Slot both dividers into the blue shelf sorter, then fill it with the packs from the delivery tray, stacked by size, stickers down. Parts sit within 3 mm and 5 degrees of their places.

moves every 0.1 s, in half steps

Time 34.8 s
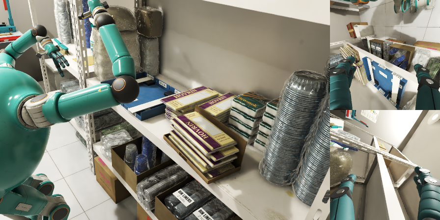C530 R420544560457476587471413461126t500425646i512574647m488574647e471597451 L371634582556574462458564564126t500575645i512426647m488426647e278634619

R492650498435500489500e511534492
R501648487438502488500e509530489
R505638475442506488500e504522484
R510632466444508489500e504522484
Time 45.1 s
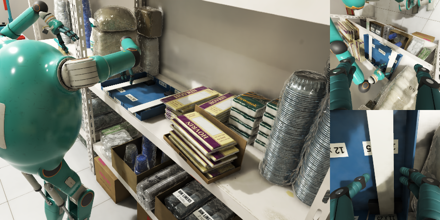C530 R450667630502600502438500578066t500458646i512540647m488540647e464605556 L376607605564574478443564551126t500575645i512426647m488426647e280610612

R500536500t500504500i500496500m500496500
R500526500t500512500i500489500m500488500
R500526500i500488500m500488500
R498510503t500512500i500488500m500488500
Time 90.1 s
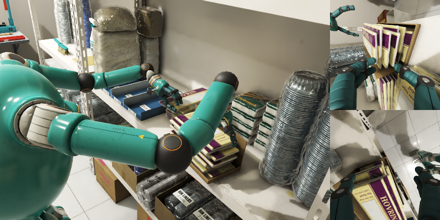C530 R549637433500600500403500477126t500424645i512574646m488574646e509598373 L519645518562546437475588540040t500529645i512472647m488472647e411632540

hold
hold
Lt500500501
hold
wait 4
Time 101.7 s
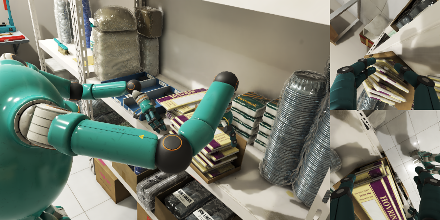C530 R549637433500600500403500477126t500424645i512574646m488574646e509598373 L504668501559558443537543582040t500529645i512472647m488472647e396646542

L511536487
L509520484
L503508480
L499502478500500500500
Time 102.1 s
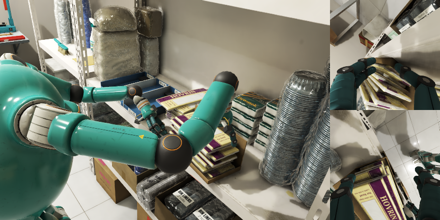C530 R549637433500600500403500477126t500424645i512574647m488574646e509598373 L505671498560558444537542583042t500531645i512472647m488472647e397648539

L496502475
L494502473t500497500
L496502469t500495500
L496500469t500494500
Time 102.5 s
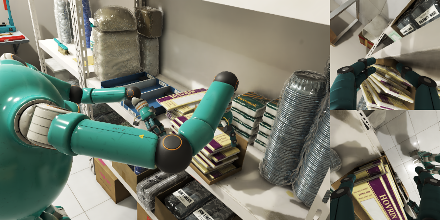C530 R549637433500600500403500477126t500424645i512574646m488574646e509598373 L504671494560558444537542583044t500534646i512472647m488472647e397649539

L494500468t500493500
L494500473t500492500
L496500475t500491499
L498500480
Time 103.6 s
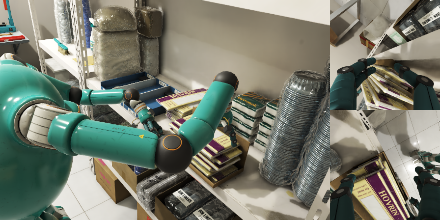C530 R549637433500600500403500477126t500424645i512574646m488574646e509598373 L503672490560558444537542583039t500528646i512472647m488472647e396651538

R506500496 L496492501495498503500
R511498491 L491484509489494507500
R517496487 L484476524482488511500
R518498485 L484468535473482516500t500503501
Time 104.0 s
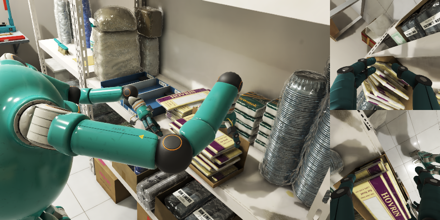C530 R551636431500600500403500477126t500424645i512574646m488574646e509598373 L500668493560556443528552580034t500523644i512472647m488472647e394651539

R516498489 L491458535465476522500t500505501
R511498493 L503448530462470525500t500506501
R505500497 L513444523457466528500
L523444520454466531500
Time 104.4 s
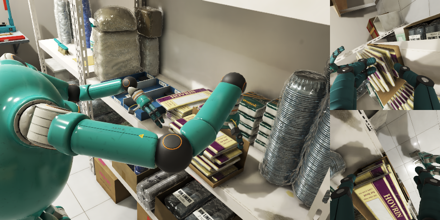C530 R553636430500600500403500477126t500424645i512574646m488574646e509598373 L502657499563550441499577564039t500529645i512472647m488472647e393649542

R500500500 L527448520456468530500
L530452523462470525500
L536464525471478518500
L543476529482486511500
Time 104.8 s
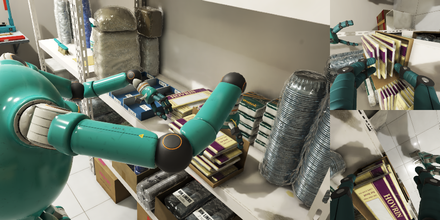C530 R553636430500600500403500477126t500424645i512574647m488574646e509598373 L509647504566546441475588540040t500529645i512472647m488472647e399645541

L545486530492494506500
L542492527
L532496519500498500500
L519498513
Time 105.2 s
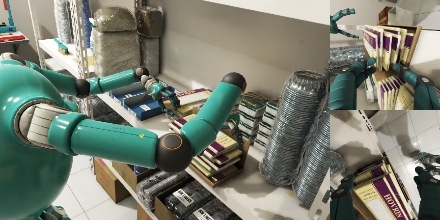C530 R553636430500600500403500477126t500424645i512574646m488574646e509598373 L517646509567546441472588538040t500529645i512472647m488472647e406640539

hold
L501500503
hold
hold
R497506503 L504502495
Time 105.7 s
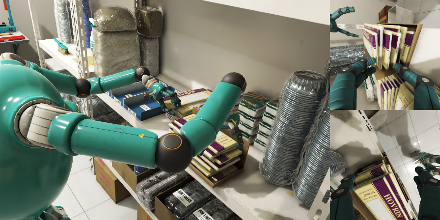C530 R553636430500600500403500477126t500424645i512574646m488574646e509598373 L517646510567546442473588538040t500529645i512472647m488472647e406639539

R494514506 L508504488
R488524511 L511508478
R484530516 L515510475
R481532519 L512508477
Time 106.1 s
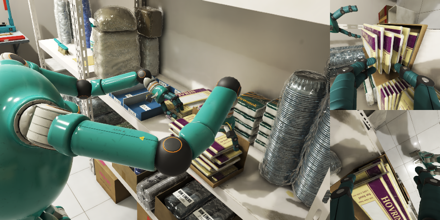C530 R551641432500600500403500477126t500424645i512574647m488574646e509600373 L520647505567546441472588538040t500529645i512472647m488472647e408640537

R481532519e499508497 L509504484501500498500
R480524521 L505502491
R479514525
R477508530
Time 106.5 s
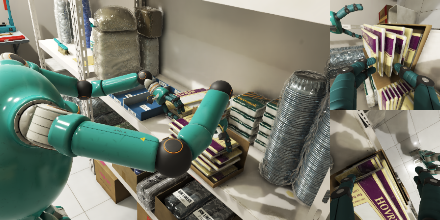C530 R546646437500600500403500477126t500424645i512574646m488574646e509602374 L521648503567545442473589538040t500529645i512472647m488472647e409640536

R476504534
R473500537
R470504541t500502501
R469504542
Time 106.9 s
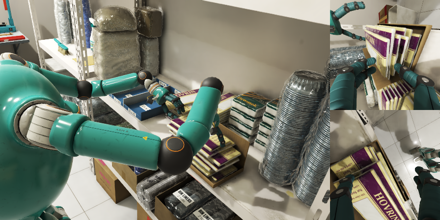C530 R541646445501600500403501478126t500422644i512574646m488574646e510603378 L521648503567545442473588538040t500529645i512472647m488472647e409640536

R469504542t500504502
R470504539t500505502
R474504534t500506502
R481504525t500507502
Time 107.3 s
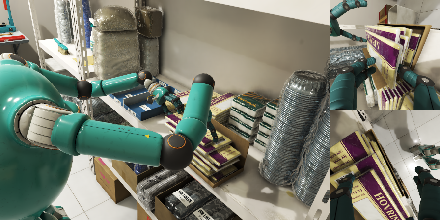C530 R536646452501600500403501478126t500422644i512574646m488574646e511605383 L521648503567546442473588538040t500530645i512472647m488472647e409640536

R488504517
R493504508t500506502
Rt500506503
Lt500499500
R497504503t500506503
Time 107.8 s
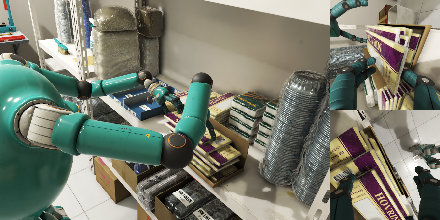C530 R535646453502600500403502478126t500424645i512574647m488574646e511605384 L521648503567545442473589538040t500529645i512472647m488472647e409640536

hold
hold
Rt500506502
hold
hold
Rt500506503
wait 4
Rt500506502
hold
hold
hold
Lt500500501
hold
Rt500506501
hold
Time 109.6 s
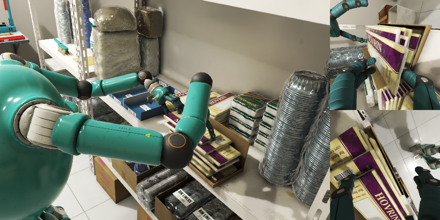C530 R535646453502600500403502478126t500425646i512574646m488574646e511605384 L521648503567545442473589538040t500529646i512472647m488472647e409640536

hold
Rt500505502 Lt500500499
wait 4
Lt500499500
hold
Rt500504502 Lt500495500i500505500m500505500
R499504497 L499500502
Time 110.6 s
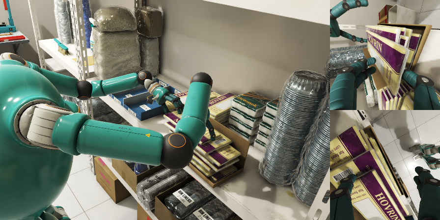C530 R535646454501600500403501477126t500425645i512574646m488574646e511605385 L521648503567545442473589538038t500528645i512473647m488473647e409640536

R502502494 L497500503t500495500i500505500m500505500
R508500490t500504502 L497500503t500495500i500505500m500505500
R515496482t500504502 L496500505501498503500t500495500i500505500m500505500
R523492470 L494500504t500495500i500505500m500505500
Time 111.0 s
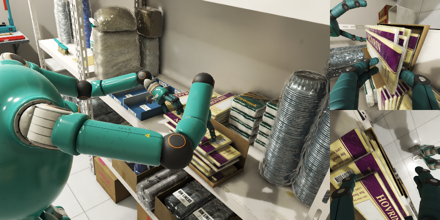C530 R536646452501600500403501477126t500428647i512574646m488574646e511605383 L520648504567546442472588538026t500523646i512479647m488479647e409640536

R530486461t500498499 L495500503t500495500i500505500m500505500
R536484455t500496498 L497502503t500494500i500505500m500505500
R540484450 Lt500494500i500505500m500505500
R540484448 L499500502t500494500i500505500m500505500
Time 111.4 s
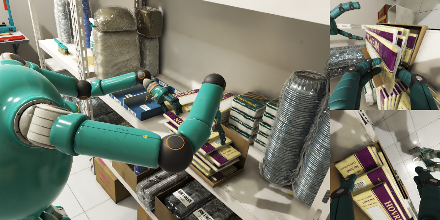C530 R544643442500600500403500477126t500426646i512574646m488574646e510602378 L520648505567547443472588538016t500518646i512484647m488485647e408640537

R540484450 Lt500493499i500506500m500505500
R538484456 L497500501t500497499i500507499m500506500
R532488462 L497502501i500508499m500507500
R524490472 Li500504499m500508499
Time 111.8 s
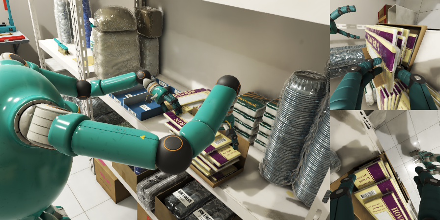C530 R551639432500600500403500477126t500425645i512574646m488574646e509599374 L519648505567546442472588538014t500518647i512485648m488488648e408640537

R515494482 Lm500508499
R507498492 L499500502500500500500i500505498m500504498
Lt500492497i500507497m500506497
Lt500488495i500510496m500509495
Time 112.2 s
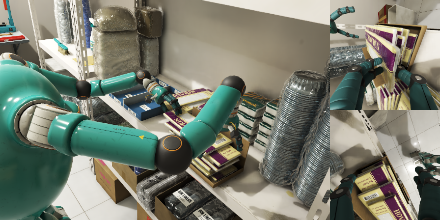C530 R553639430500600500403500477126t500425645i512574646m488574646e509599373 L519648505567546442472588538013t500519647i512487648m488489648e408641537

L500502500t500485494i500512495m500511495
Li500511496
hold
Lt500488496
hold
R499500502
R501500503
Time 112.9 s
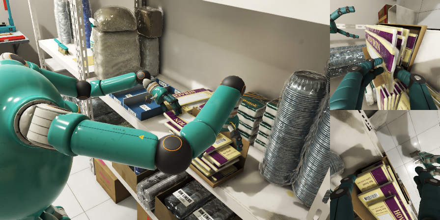C530 R553639430500600500403500477126t500425645i512574647m488574646e509599373 L519648505568546442472588538010t500515646i512487648m488490647e408641537

R501500503
hold
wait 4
E508500
E530500
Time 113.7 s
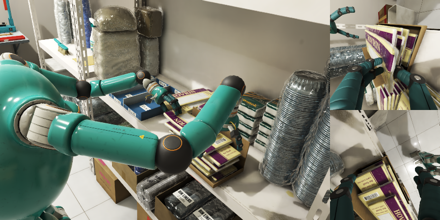C530 R553639430500600500403500477126t500425645i512574646m488574646e509599373 L519648505568546442472588538009t500515646i512487648m488490647e408641537

E560500
E583500
E588500
E569500
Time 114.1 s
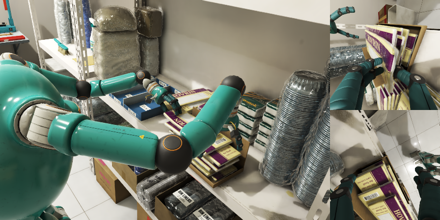C530 R553639430500600500403500477126t500425645i512574647m488574646e509599373 L519648505568546442472588538009t500515646i512487648m488490647e407641537

hold
hold
hold
hold
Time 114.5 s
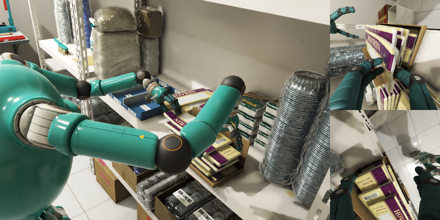C530 R553639430500600500403500477126t500425645i512574646m488574646e509599373 L519648505568546442472588538009t500515646i512487648m488491647e407641537

hold
hold
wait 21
L501494499501500501500t500489496m500509497
L501484499503500503500t500490496i500510496m500508497
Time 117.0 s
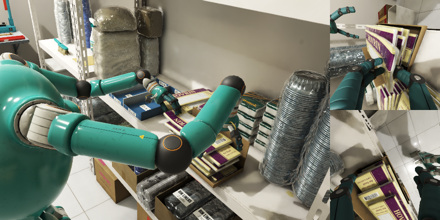C530 R553639430500600500403500477126t500425645i512574646m488574646e509599373 L519647505567546443472588538008t500515646i512488647m488492646e408641537

L503472497504500504500i500509497
L504460496506500503500t500491497m500507498
L504446496507500504500
L504434496509500505500t500492497i500508497m500506498
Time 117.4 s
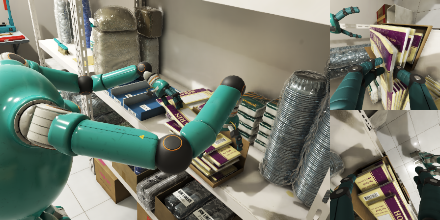C530 R553639430500600500403500477126t500425645i512574646m488574646e509599373 L520638505566551445469585542008t500515646i512488648m488492647e410635539

L503420494509502508500
L503408494509502508500
L500396494510500507500
L494396492512498508500e524414509
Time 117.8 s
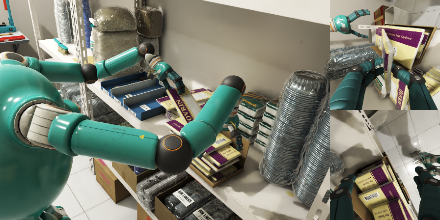C530 R554639430500600500403500477126t500425645i512574646m488574646e509599373 L520618503563558449465580548007t500515645i512488648m488492647e417621540

L484402488510494507500
L471412484507488507500
L457426484506482506500
L446438487504480504500
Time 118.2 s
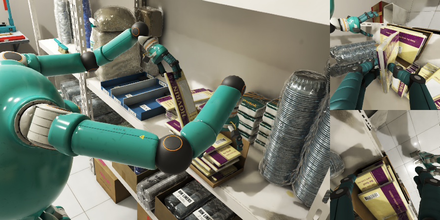C530 R554639430500600500403500477126t500425645i512574646m488574646e509599373 L513601500565564459456575549008t500514645i512487648m488492647e418607543

L435454496503474503500
L424466505501468501500
L414484515500464500500
L407494525499458499500
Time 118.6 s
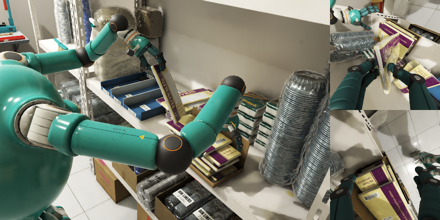C530 R554639430500600500403500477126t500425645i512574646m488574646e509599373 L496595503573565477445575538008t500514645i512486648m488493647e411605551

L406502538497456497500
L408504551497454497500
L413506569497454497500
L419506580499454499500
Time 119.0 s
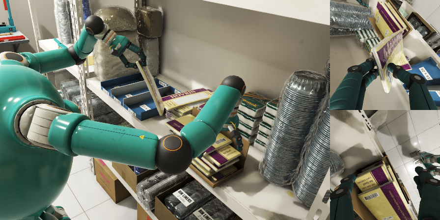C530 R553639430500600500403500477126t500425645i512574646m488574646e509599373 L477596515578562502438577516008t500514645i512486648m488492647e398606560

L423508587500452497500
L426508590500452497500e422488533
L433508594498456496500e410480534
L443508598500460497500e413486528
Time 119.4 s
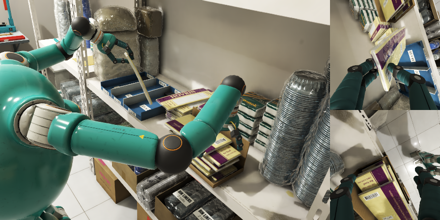C530 R553639430500600500403500477126t500425645i512574646m488574646e509599373 L462597536575560528438579495007t500514645i512486648m488492647e381603567

L453514602500464497500
L460508606501466496500
L468510610500468497500
L473510612500472497500
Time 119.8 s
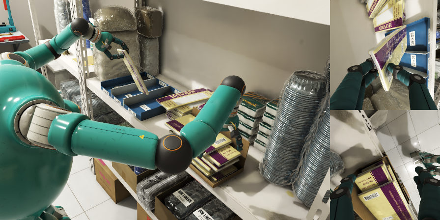C530 R553639430500600500403500477126t500425645i512574646m488574646e509599373 L454600559567559545443580480007t500513645i512486648m488492647e365604570

L482512615501476499500
L488514618503478497500
L490514618503480497500
L492512616501482499500e477514498
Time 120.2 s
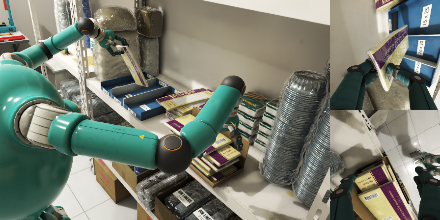C530 R553639430500600500403500477126t500425645i512574646m488574646e509599373 L451603585560558556448581472007t500513644i512486649m488492647e354606570

L492510616501482499500
L494512610501482499500
L496512603503484497500
L497510596503488497500t500495499
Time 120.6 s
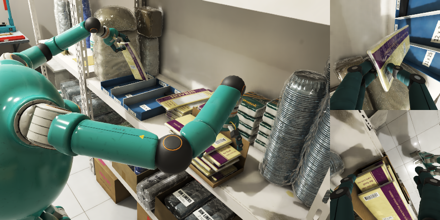C530 R554639430500600500403500477126t500425645i512574647m488574646e509599373 L449605608553557563452581467007t500512644i512486649m488492647e353608570

L497508585501490499500
L498506575501492499500
L500504561501494499500
L501504548501496499500
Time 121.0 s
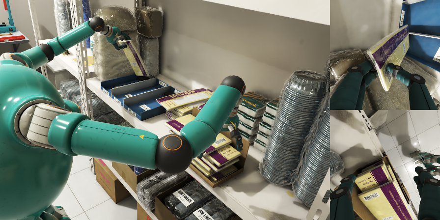C530 R553639430500600500403500477126t500425645i512574646m488574646e509599373 L449607624550557565454581465007t500512644i512486649m488492648e355609570

L501502534
L501500525501498499500
L500498517
L502500510
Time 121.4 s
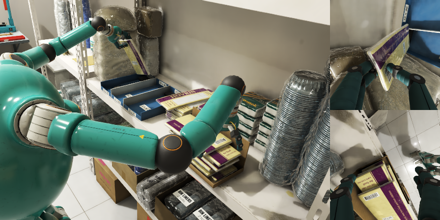C530 R553639430500600500403500477126t500425645i512574647m488574646e509599373 L449607629549556566455582464007t500512644i512486649m488491648e357609570

hold
hold
hold
hold
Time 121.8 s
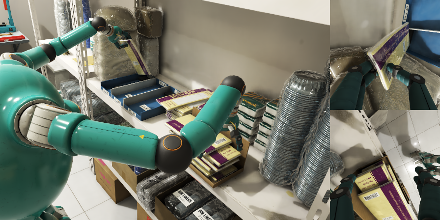C530 R553639430500600500403500477126t500425645i512574647m488574646e509599373 L449607629549556566455582465007t500512644i512486649m488491648e357609570

hold
L497498500
hold
hold
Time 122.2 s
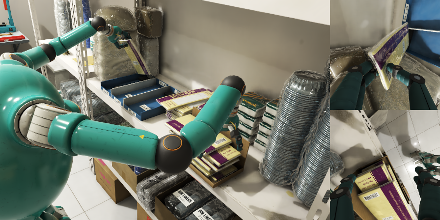C530 R553639430500600500403500477126t500425645i512574646m488574646e509599373 L449607629549556566455582465006t500512644i512486649m488491648e357609570

hold
hold
hold
hold
hold
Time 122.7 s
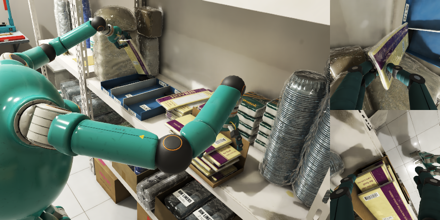C530 R553639430500600500403500477126t500425645i512574646m488574646e509599373 L449607629549556566455582465006t500512644i512486649m488491648e357609570

hold
hold
hold
hold
hold
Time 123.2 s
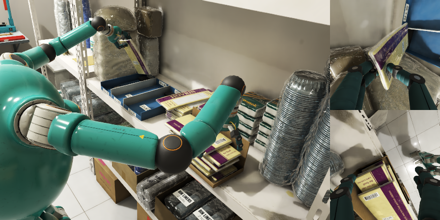C530 R553639430500600500403500477126t500425645i512574646m488574646e509599373 L449607629549556566455582465006t500512644i512486649m488491648e357609570

hold
hold
hold
hold
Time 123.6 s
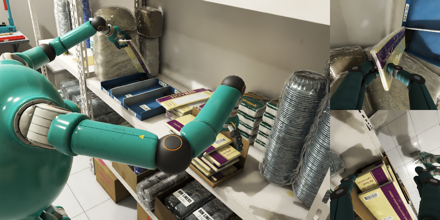C530 R553639430500600500403500477126t500425645i512574646m488574646e509599373 L449607629549556566455582464007t500513645i512486648m488492647e357609570

hold
hold
hold
hold
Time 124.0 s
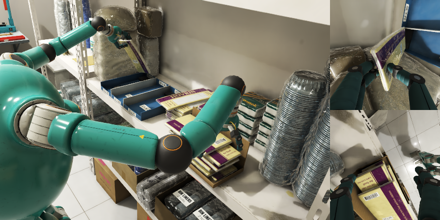C530 R553639430500600500403500477126t500425645i512574646m488574646e509599373 L449607629549556566455582464007t500513645i512486648m488492647e357609570

hold
hold
hold
hold
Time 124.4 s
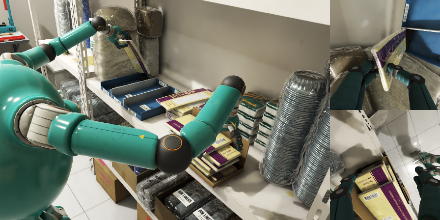C530 R553639430500600500403500477126t500425645i512574646m488574646e509599373 L449607629549556566455582464007t500513645i512486648m488492647e357609570

hold
hold
hold
hold
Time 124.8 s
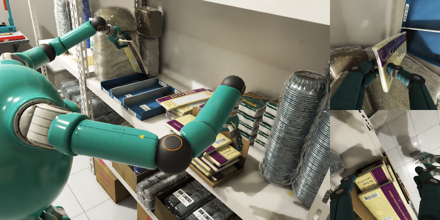C530 R553639430500600500403500477126t500425645i512574646m488574646e509599373 L449607629549556566455582464007t500513645i512486648m488492647e357609570

hold
hold
hold
hold
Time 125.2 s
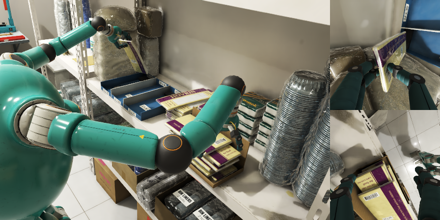C530 R553639430500600500403500477126t500425645i512574646m488574646e509599373 L449607629549556566455582464007t500513645i512487648m488492647e357609570

hold
hold
hold
hold
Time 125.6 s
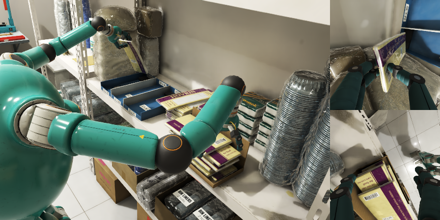C530 R553639430500600500403500477126t500425645i512574647m488574646e509599373 L449607629549556566455582464007t500513645i512486648m488492647e357609570

hold
hold
hold
hold
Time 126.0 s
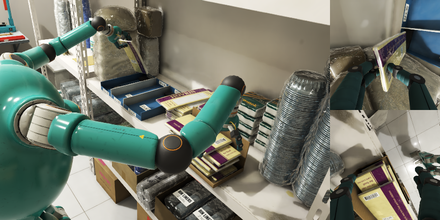C530 R553639430500600500403500477126t500425645i512574647m488574646e509599373 L449607629549556566455582464007t500514645i512487648m488492647e357609570

hold
hold
hold
hold
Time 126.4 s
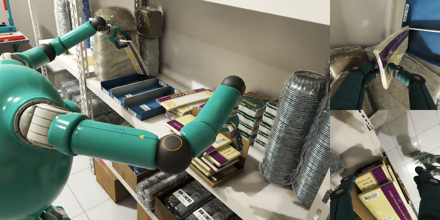C530 R553639430500600500403500477126t500425645i512574647m488574646e509599373 L449607629549556566455582464008t500514645i512488648m488491647e357609570

hold
hold
hold
hold
